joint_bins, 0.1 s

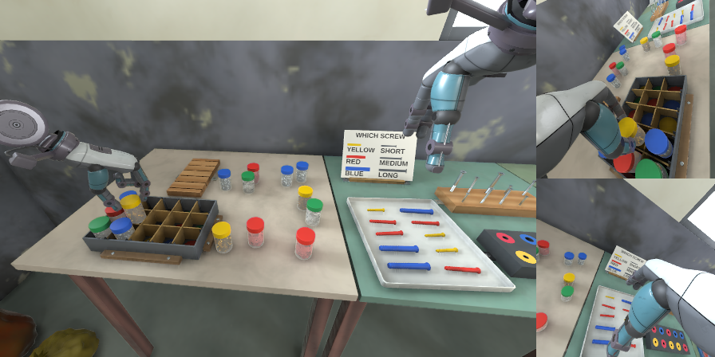R joints 138 47 -72 121 75 -98 70, 670 -116 305, 0 0 -100, 100 0 0, 119, tips 21 -14 152, 30 130 154, 6 130 155. L joints -31 78 75 119 99 -63 -15, 556 510 103, -1 0 -100, -85 52 1, 23, tips 21 -27 153, 22 -85 155, 8 -56 79. Torso joints 286. Camera 261 29 455, 79 27 -55, 32 -95 0

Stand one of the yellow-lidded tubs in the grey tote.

128 128 128 128 128 128 128 255 128 128 128 128 128 128 128 128 128 127 128 125 128 127 131 127 16 128 128 128 128 128 128 128 128 128 128
